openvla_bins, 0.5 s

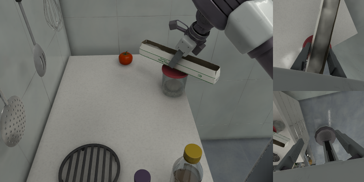R 482 -202 716, 1 76 65, 99 -9 9, 104. L 142 -106 822, -33 50 80, 62 -52 59, 48. Camera 594, 0 -76 -65

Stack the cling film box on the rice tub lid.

128 128 128 128 128 128 255 128 134 133 128 128 128 102
